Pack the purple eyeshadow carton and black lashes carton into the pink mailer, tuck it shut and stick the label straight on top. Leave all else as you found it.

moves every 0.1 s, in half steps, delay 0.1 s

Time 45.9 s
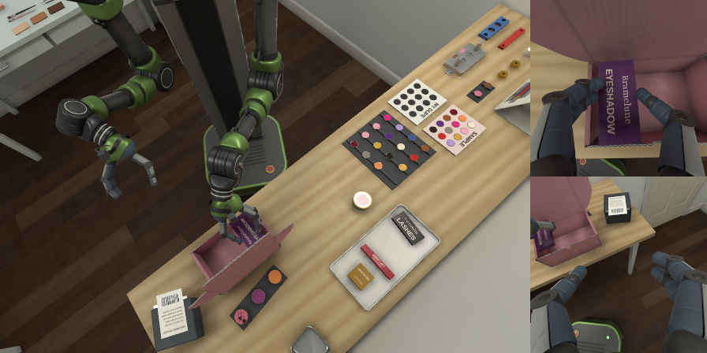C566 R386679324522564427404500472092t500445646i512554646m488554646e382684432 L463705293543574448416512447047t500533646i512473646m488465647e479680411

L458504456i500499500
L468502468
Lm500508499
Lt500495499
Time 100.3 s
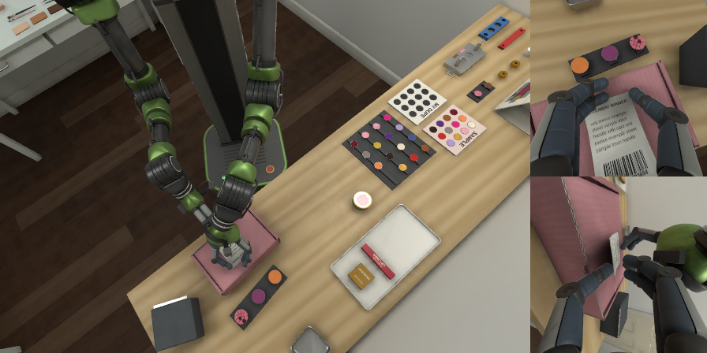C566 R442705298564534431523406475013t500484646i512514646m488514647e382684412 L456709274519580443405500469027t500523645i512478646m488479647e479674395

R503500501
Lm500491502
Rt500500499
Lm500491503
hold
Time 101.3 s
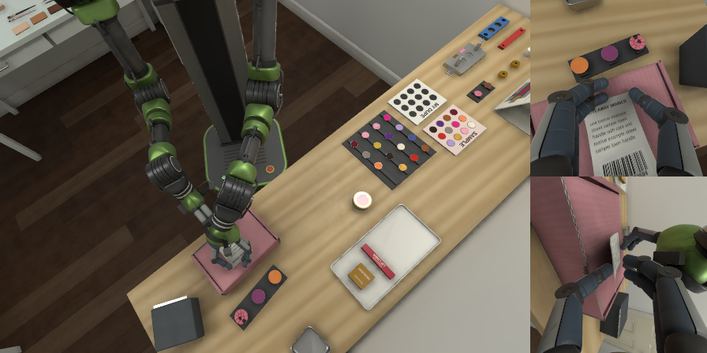C566 R442705298564534431523406475013t500484645i512514646m488514647e382684412 L456709274519580443405500469028t500523645i512478646m488478646e479674395

R499500506
hold
hold
R499498503
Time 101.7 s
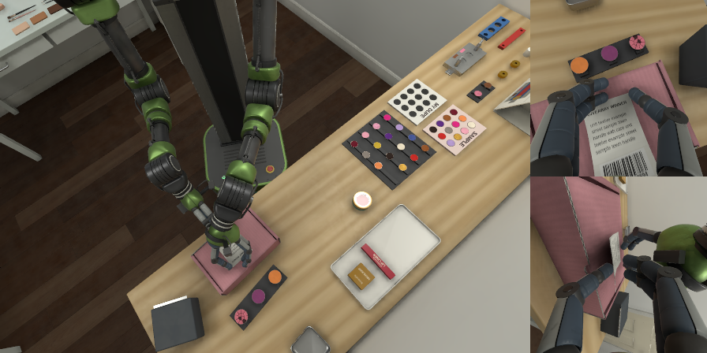C566 R442705298564534431523406475013t500484646i512514646m488514647e382684412 L456709274519580443405500469028t500523645i512478646m488478646e479674395

hold
hold
hold
R499500503
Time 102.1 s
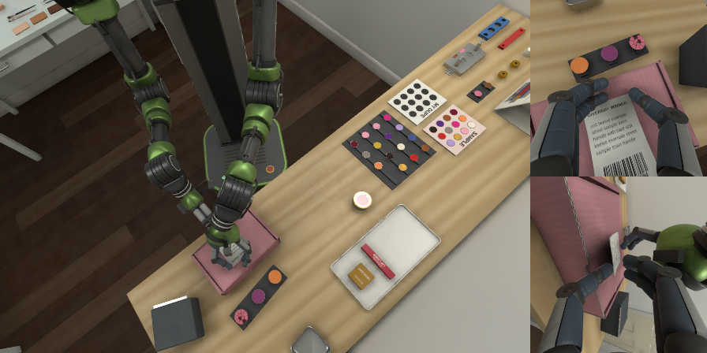C566 R442705298564534431523406475013t500484646i512514646m488514647e382684413 L456709274519580443405500469028t500523645i512478646m488478646e479674395

R498500504 Lm500489503
Rt500501499
R499498506
hold
hold
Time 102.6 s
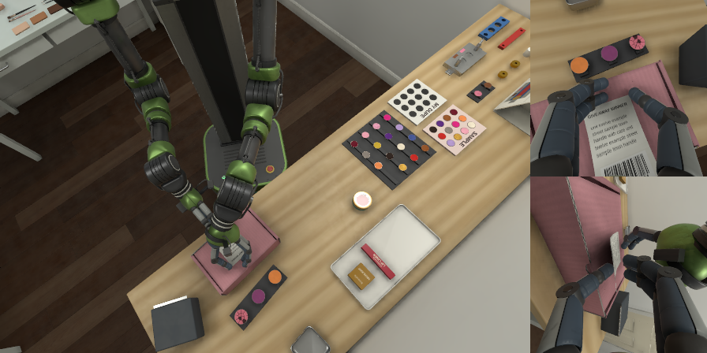C566 R441705299564534431523406475012t500485645i512514646m488514647e382684413 L456709274519580443405500469028t500523645i512478646m488478646e479674395

R499500503
Rt500499500
hold
R501498502
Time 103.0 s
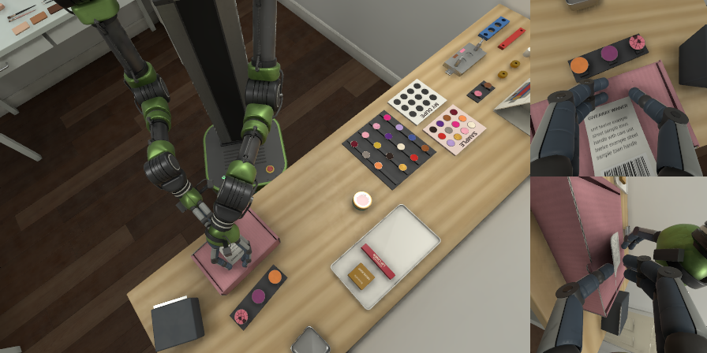C566 R441705299564534431523406475012t500485645i512514646m488514647e382684413 L456709274519580443405500469028t500523645i512478646m488478646e479674395

Rt500499501
hold
hold
hold
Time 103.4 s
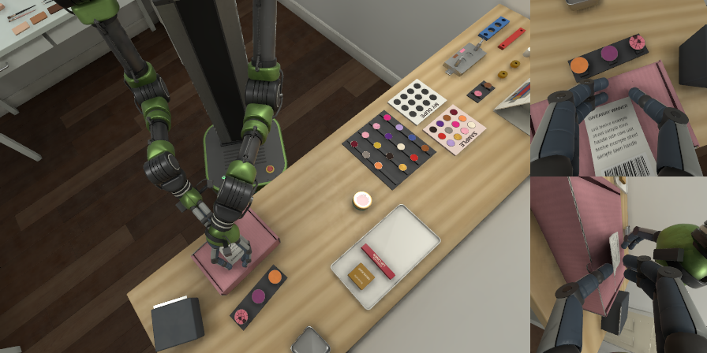C566 R441705299564534431523406475014t500484646i512514646m488514647e381684414 L456709274519580443405500469028t500523645i512478646m488478646e479674395

Rt500501500
hold
R499500503
R498500504
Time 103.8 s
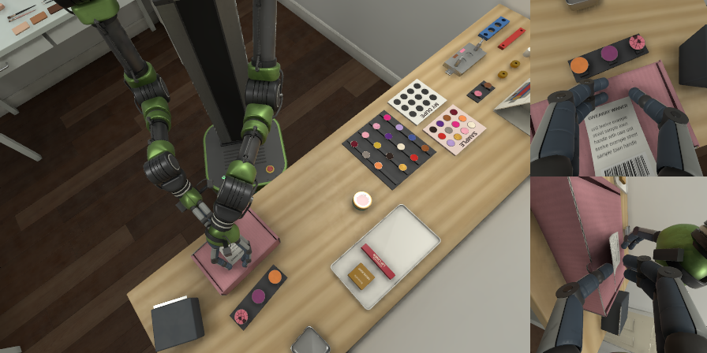C566 R441705299564534431523406475013t500484646i512514646m488514647e381684414 L456709274519580443405500469028t500523645i512478646m488478646e479674395

R499500506
R499498506t500500499
hold
Lm500489503
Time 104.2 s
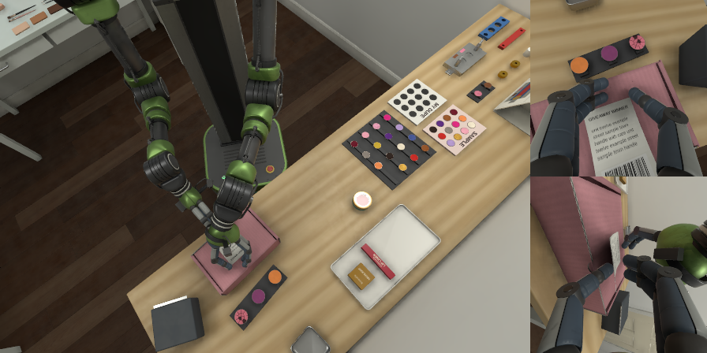C566 R440705299564534431523406475013t500485646i512514646m488514647e381684414 L456709274519580443405500469028t500523645i512478646m488478646e479674395

hold
R499500503
hold
Rt500500501
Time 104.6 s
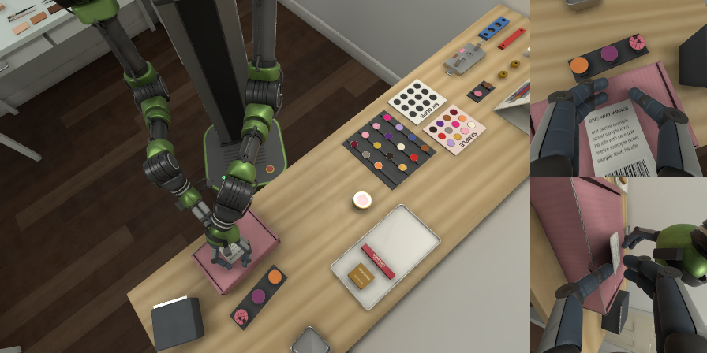C566 R440705300564534431523406475013t500484645i512514646m488514647e381684414 L456709274519580443405500469028t500523645i512478646m488478646e479674395

hold
hold
hold
hold
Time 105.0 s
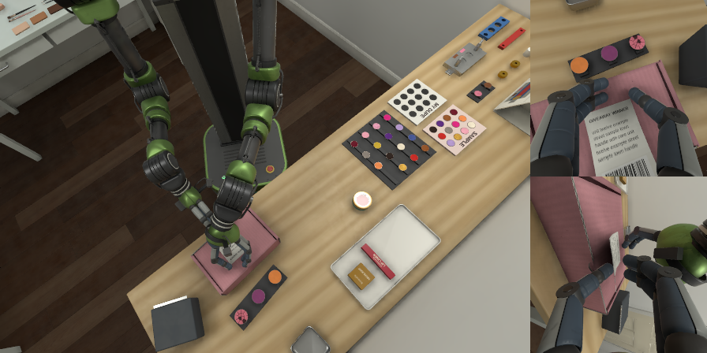C566 R440705300564534431523406475013t500484646i512514646m488514647e381684414 L456709274519580443405500469028t500523645i512478646m488478647e479674395

R499498503 Lm500488503
hold
R499498506
hold
Rt500500499
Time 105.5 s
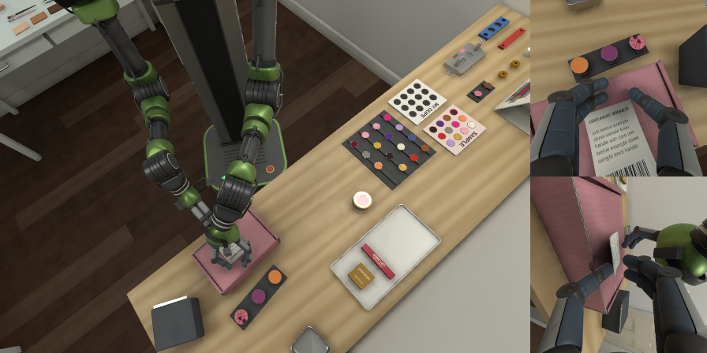C566 R440705300564534431523406475013t500484646i512514646m488514647e381684415 L456709274519580443405500469028t500523645i512478646m488478647e479674395

R499500503
hold
hold
hold
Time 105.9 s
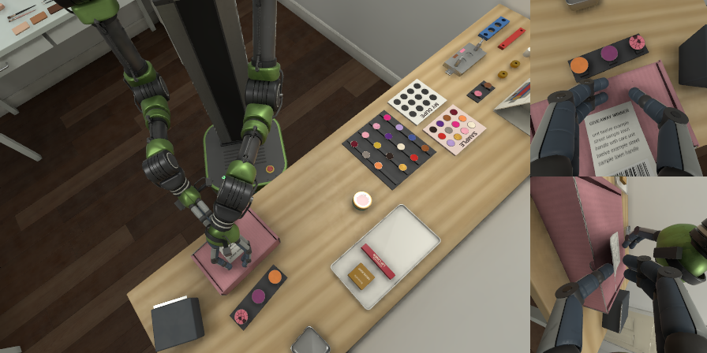C566 R440705300564534431523406475013t500485645i512514646m488514647e381684415 L456709274519580443405500469028t500523645i512478646m488478647e479674395

Rt500503501i500497501m500495500 L509496506
Rt500504501i500496501m500494500 L511484507504500502500
Rt500504500i500495500 L516474514504498507500m500489503
Rt500506500i500494500m500494500 L519466519507496512500m500498500
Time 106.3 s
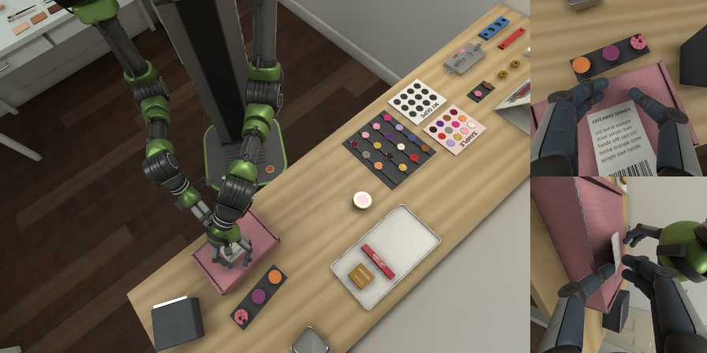C566 R440705300564534431523406475007t500487646i512512647m488510647e381684415 L457708275518581444405500469032t500523645i512478646m488469649e480674395

Rt500506500i500494500m500495500 L521464529512492519500m500508498
Rt500505500i500495500 L524466535517490523500m500510497
R499494503t500502499i500498499m500498499 L526468538519488526500m500508498
R501490502t500505497i500496497m500495497 L529470539519488526500
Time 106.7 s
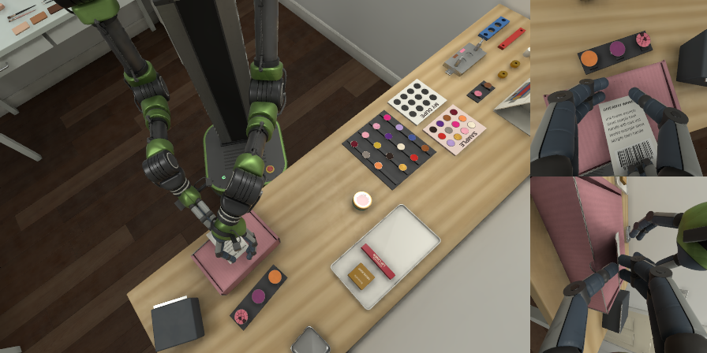C566 R440705300564534431523406475000t500491646i512507648m488507648e381684415 L460702279512586451407492464029t500523645i512478646m488475647e482675396

R503478501 L534470543517490523500
R503468498t500506497i500495498m500494498 L538472549512492519500
R507458496 L547474560507494512500
R511454491 L552478564
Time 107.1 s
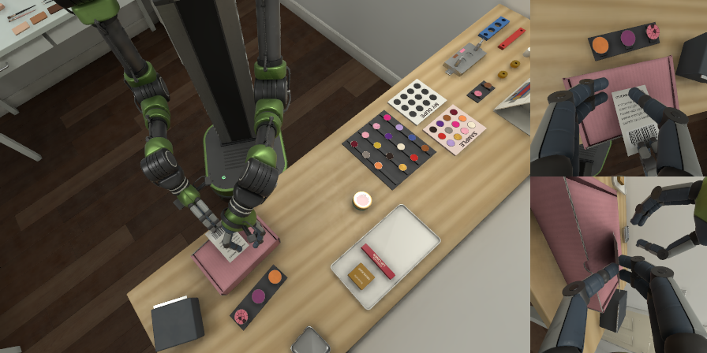C566 R440702300563534431523406475000t500492645i512507647m488506647e381684415 L465698286503591459411484458028t500523645i512478646m488478647e485676398

R517458482 L540484548
R523470476 L524492527
R525486475
R521498477
